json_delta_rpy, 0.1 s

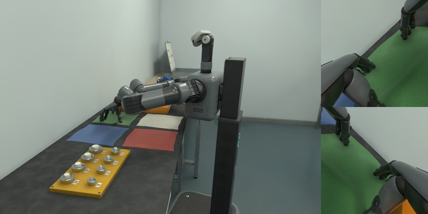R 637 -21 15, 2 1 -100, 92 39 2, 96, tips 17 -12 122, 29 105 124, 6 107 125, -18 106 121. L 599 147 15, 2 -1 -100, -100 -8 -2, 96, tips 17 13 122, 29 -106 124, 6 -107 124, -18 -106 121. Base. Camera -244 1351 523, 37 -88 -28, -92 -39 2

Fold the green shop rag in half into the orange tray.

{"right": {"grip": 0.83, "thumb": {"thumb_x": 0.0, "thumb_y": 4.1, "thumb_z": 0.1}, "index": {"index_x": -1.2, "index_y": -4.5, "index_z": -0.6}, "middle": {"middle_x": 0.0, "middle_y": -2.1, "middle_z": 0.1}, "ring": {"ring_x": 0.1, "ring_y": -4.8, "ring_z": 0.1}}, "left": {"grip": 0.86, "thumb": {"thumb_x": 0.0, "thumb_y": -3.0, "thumb_z": 1.0}, "index": {"index_x": -0.1, "index_y": 3.5, "index_z": 0.2}, "middle": {"middle_x": 0.0, "middle_y": 4.6, "middle_z": 0.0}, "ring": {"ring_x": 0.0, "ring_y": 3.4, "ring_z": 0.0}}}
